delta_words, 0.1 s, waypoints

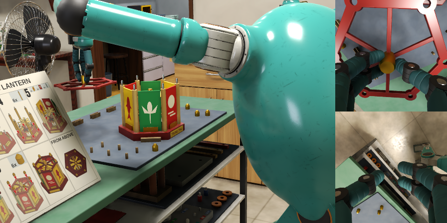R 429 196 1643, 0 100 0, 43 0 -90, 18, tips 0 -18 145, 12 17 146, -12 17 147. L -259 245 1369, -1 100 1, 51 2 -86, 12, tips 0 13 145, 12 -17 146, -12 -16 147. Base. Camera 445, -1 26 97, 100 4 0

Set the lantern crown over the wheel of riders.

R right 0 close 1t500500500i500500500m500499500 L right 16 up 22 away 2 cw 1 close 12t500487494i500509496m500510496 B500500500
